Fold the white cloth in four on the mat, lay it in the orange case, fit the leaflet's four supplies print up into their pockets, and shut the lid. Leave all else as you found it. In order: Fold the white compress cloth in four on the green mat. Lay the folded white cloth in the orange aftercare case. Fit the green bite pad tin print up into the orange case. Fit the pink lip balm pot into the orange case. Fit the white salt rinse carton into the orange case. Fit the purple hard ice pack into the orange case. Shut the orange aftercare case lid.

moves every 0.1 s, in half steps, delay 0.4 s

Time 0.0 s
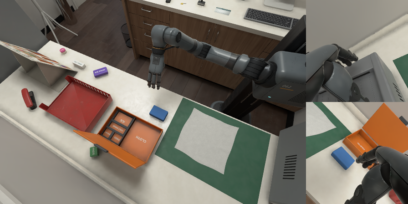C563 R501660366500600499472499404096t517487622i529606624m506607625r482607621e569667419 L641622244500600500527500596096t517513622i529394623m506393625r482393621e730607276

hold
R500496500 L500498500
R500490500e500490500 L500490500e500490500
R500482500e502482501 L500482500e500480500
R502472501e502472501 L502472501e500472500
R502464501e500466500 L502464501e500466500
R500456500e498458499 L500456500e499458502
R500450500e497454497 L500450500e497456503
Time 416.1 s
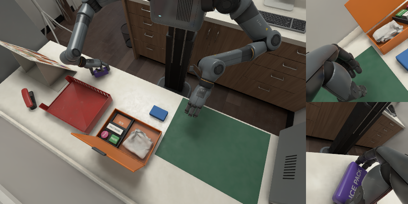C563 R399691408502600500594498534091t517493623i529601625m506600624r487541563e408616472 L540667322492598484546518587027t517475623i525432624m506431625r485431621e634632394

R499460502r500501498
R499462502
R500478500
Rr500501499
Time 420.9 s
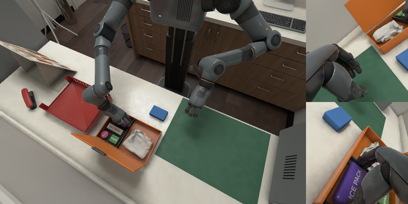C563 R444687318491599494587505451090t517492623i528599625m506599625r486542557e430628418 L540667322492598484546518587027t517475623i525432624m506431625r485431621e634632394

Rt500498500i500502500m500502500
Rt500498500i500501501m500503500
Ri500503500
Rt500497499i500504499
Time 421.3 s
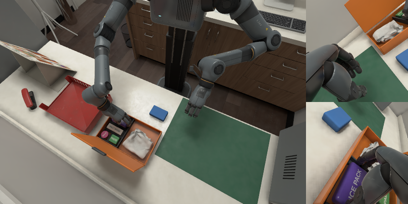C563 R444687318491599494587504451091t516491623i528598625m506600625r486542557e430628418 L540667322492598484546518587027t517475623i525432624m506431625r485431621e634632394

Rt501496499i501505498m500503500
Rt501495498i501507498m500504500
Rt501494498i501507498m500505500
Rt501493498i501508498m500505500
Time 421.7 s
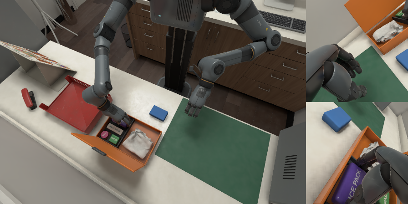C563 R444687318491599494587505451091t516492623i528598626m506600625r486542557e430628418 L540667322492598484546518587027t517475623i525432624m506431625r485431621e634632394

Rt501492498i501509497m500506500
Ri501510497
Rt501491497i501510496m500507500
Rt501490496i501511496
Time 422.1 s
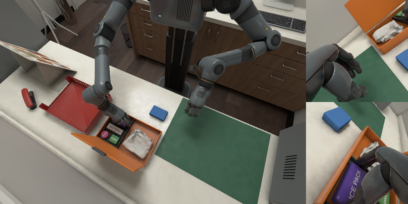C563 R444687318491599494587505451091t516492623i528598626m506601625r486542557e430628418 L540667322492598484546518587027t517475623i525432624m506431625r485431621e634632394

R502500499t501489496i501511496m500507500
Ri501510497m500508499
Rt502489497
Rt502490497m500509499
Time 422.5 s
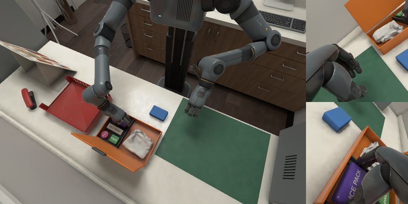C563 R444687318491599493587505451091t516492623i528599625m506601626r486542557e430628418 L540667322492598484546518587027t517475623i525432624m506431625r485431621e634632394

hold
R502500499500500500500i501509497m500510498
Rt502490497i501508497
Rt502491497i501507498m500511498
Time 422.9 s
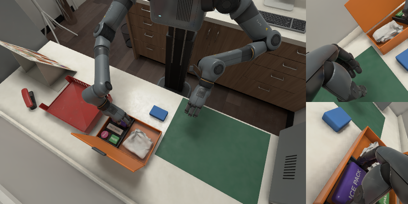C563 R444687318491599494587505451091t517492623i528599625m506601626r486542557e430628418 L540667322492598484546518587027t517475623i525432624m506431625r485431621e634632394

Ri500504499
Ri500503500m500512498
Rt502492498i500502500
Rt502493498
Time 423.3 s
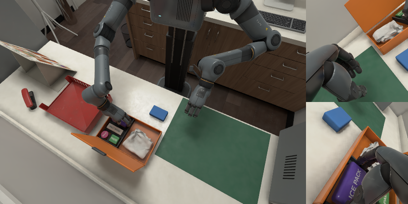C563 R444687318491599494587505451091t517492623i528599625m506601625r486542557e430628418 L540667322492598484546518587027t517475623i525432624m506431625r485431621e634632394

Ri500503499m500513498
Rt502494499
Rt502495499m500514497
Ri500502499
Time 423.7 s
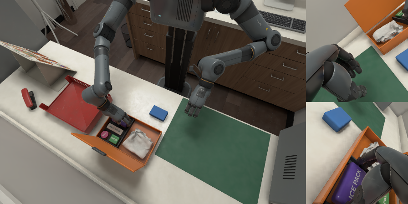C563 R444687318491599494587505452091t517492622i528599626m506601625r486542557e430628418 L540667322492598484546518587027t517475623i525432624m506431625r485431621e634632394

Rt502496499m500514497
Ri500499500m500514497
Ri500497501
Rt503496499i499495502m500514497
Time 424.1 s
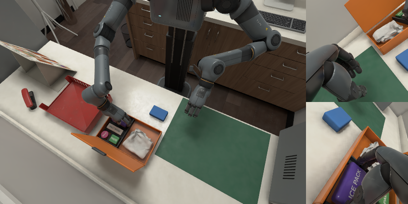C563 R444687318491599494587505451091t517493623i528600625m506602625r486542557e430628418 L540667322492598484546518587027t517475623i525432624m506431625r485431621e634632394

Ri499494502m500515497
Rt503496499i499495501
hold
Rt502496499
Rt503497499i499494501m500516497
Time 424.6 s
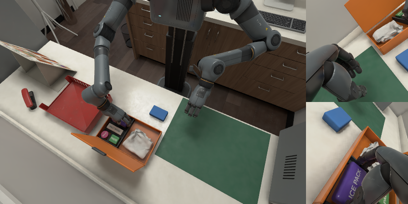C563 R444687318491599493587505451091t517493623i528600625m506602625r486542557e430628418 L540667322492598484546518587027t517475623i525432624m506431625r485431621e634632394

Rt503498500i499493502
Rt503500500i499491502
Rm500517496
hold
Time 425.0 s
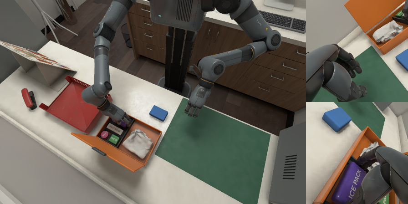C563 R444687318491599493587504452092t517493623i528599625m506602625r486542557e430628418 L540667322492598484546518587027t517475623i525432624m506431625r485431621e634632394

Ri499491502
Ri499490502
hold
Ri499489502m500518496
hold
hold
Ri499488502
Rm500519496
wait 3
Rt502500500m500520495
hold
hold
